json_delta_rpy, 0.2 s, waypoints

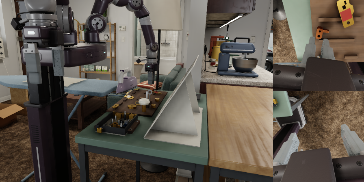R 189 -477 248, 1 1 -100, 0 -100 -1, 94. L 353 357 65, 0 -1 -100, -30 -96 1, 17. Base. Camera 532 -983 352, -19 95 -25, 98 20 1

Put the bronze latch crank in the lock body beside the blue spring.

{"left": {"position": {"x": -0.7, "y": 0.1, "z": -5.1}, "rotation": {"roll": 0.0, "pitch": 0.1, "yaw": 0.5}, "grip": 0.32}, "base": {"forward": 0.1, "left": 0.0, "turn_left": 0.0}}
